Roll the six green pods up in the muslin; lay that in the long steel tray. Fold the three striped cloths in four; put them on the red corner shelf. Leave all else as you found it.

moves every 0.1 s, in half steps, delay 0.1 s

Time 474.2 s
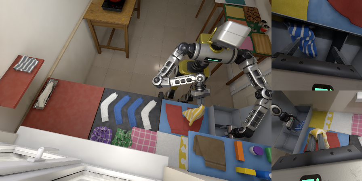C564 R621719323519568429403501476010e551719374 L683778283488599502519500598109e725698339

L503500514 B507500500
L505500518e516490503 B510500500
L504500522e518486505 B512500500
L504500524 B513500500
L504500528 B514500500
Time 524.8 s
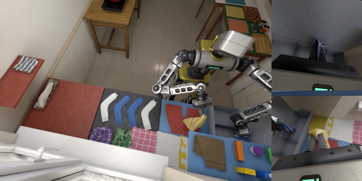C564 R621719306521565427404501474010e549720357 L711744282569564466476477406004e731677325

R516498501492494499500 L480464522505530512500
R516500501492494499500 L479464520505528512500e536470527
R514500501492496499500 L477464520505528512500
R510498499494496498500 L475470518505530510500
R508498499 L475476514503530508500
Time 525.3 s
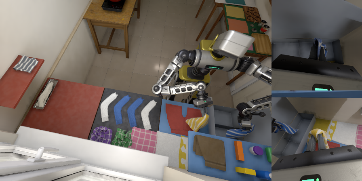C564 R625719306525560424405500469010e549721358 L705734288550572452452477415004e741670333

L475480508500530506500
R500500500498500500500 L476484506500532506500
L474486506500532504500
L472486506498532504500
L472488506498532504500e520494521
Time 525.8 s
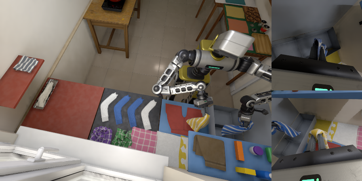C564 R626718306526559423405500468010e549722358 L698729290530575441430475433004e748668339

L472488506498532504500
L470488506498532504500
L470486506500532506500
L473486508500532506500
L471488508498534504500
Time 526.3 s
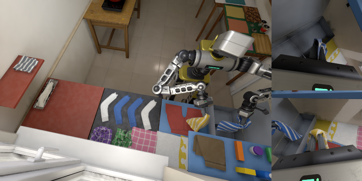C564 R626718306526559423405500468010e549722358 L690725292507575434415470457004e754668344

L471488508498532504500
L473488508498530504500
L478490506498526504500e511500517
L484494505500518502500
L492496503500508502500
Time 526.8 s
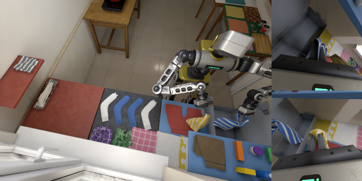C564 R626718306526559423405500468010e549722358 L683722294486574434407467482004e759670349

hold
hold
hold
hold
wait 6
R502500500e518526505
